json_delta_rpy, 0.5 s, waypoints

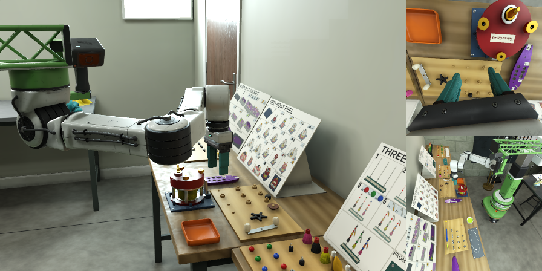R 818 -7 134, 0 1 -100, -11 99 1, 62. Base. Camera 372 -1070 564, 34 90 -27, 94 -35 -1

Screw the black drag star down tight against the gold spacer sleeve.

{"arm": {"position": {"x": 55.9, "y": -99.2, "z": -44.7}, "rotation": {"roll": -0.4, "pitch": 0.2, "yaw": 52.5}}}
